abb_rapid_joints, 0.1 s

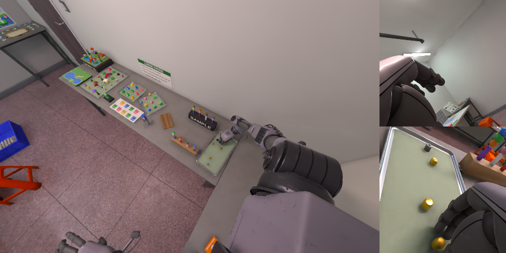R joints -9 43 42 103 -62 -120, 184 -551 20, 0 0 -100, 58 82 0, 22, tips 15 28 125, 22 66 125, 5 66 126, -11 40 66, -27 37 59. L joints -26 8 136 136 31 -134, 443 257 383, 75 26 -61, -59 -17 -79, 96, tips 15 12 123, 26 -105 124, 5 -106 125, -16 -106 122, -40 -102 103. Torso joints 666. Base. Camera 197 -56 983, 28 -42 -87, -83 -55 0
T_ROB_R: MoveAbsJ [-8.9,43.0,42.5,103.4,-62.3,-119.7], vmax, fine, tool0;
T_ROB_R: g_MoveTo 22.5;
T_ROB_R: Set_thumb [14.6,28.2,124.8];
T_ROB_R: Set_index [22.1,65.7,125.2];
T_ROB_R: Set_middle [5.0,65.6,125.5];
T_ROB_R: Set_ring [-11.3,40.2,66.1];
T_ROB_R: Set_little [-27.0,37.3,59.2];
T_ROB_L: MoveAbsJ [-25.7,8.3,136.1,135.9,31.5,-133.9], vmax, fine, tool0;
T_ROB_L: g_MoveTo 96.0;
T_ROB_L: Set_thumb [15.0,12.0,123.1];
T_ROB_L: Set_index [25.9,-105.4,124.4];
T_ROB_L: Set_middle [5.0,-106.2,125.3];
T_ROB_L: Set_ring [-16.1,-106.3,121.7];
T_ROB_L: Set_little [-39.7,-102.0,103.2];
Set_torso [666.4];
Set_base [0.0,0.0,0.0];

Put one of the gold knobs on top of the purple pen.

T_ROB_R: MoveAbsJ [-8.9,43.0,42.6,103.3,-62.2,-119.6], vmax, fine, tool0;
T_ROB_R: g_MoveTo 17.1;
T_ROB_R: Set_thumb [14.6,32.7,124.8];
T_ROB_R: Set_index [22.1,63.2,125.2];
T_ROB_R: Set_middle [5.0,62.1,125.5];
T_ROB_R: Set_ring [-11.5,40.5,65.7];
T_ROB_R: Set_little [-27.2,37.2,59.3];
Set_base [0.1,0.0,0.0];
